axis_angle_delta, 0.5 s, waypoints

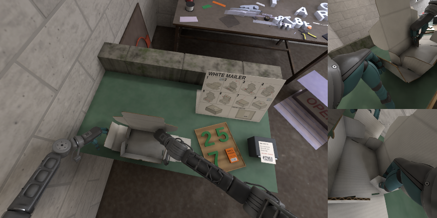R 403 -3 903, 19 -5 -98, 72 69 10, 0, tips 14 40 123, 17 52 126, 7 45 63, -10 43 55. L 426 308 932, 1 -37 -93, -77 59 -24, 76, tips 13 31 114, 21 -60 125, 4 -59 125, -10 -40 66. Base. Head -5 66. Camera 220 -6 1737, 41 -4 -91, -9 -100 0

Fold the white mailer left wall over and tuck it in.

right position: -0.4 -0.1 -1.4; rotation: -0.13 0.98 0.11 1.4; thumb: 0.6 2.8 -1.3; index: 0.6 -3.0 -1.7; middle: 0.0 0.0 0.0; ring: 0.0 0.0 0.1
left position: -3.9 -5.2 1.9; rotation: 0.23 -0.42 0.88 7.4; gripper: 7.5; thumb: 0.0 0.0 0.0; index: 0.1 0.2 0.1; middle: 0.0 0.0 0.0; ring: 0.0 0.0 -0.1
base: 0.0 0.0 0.0
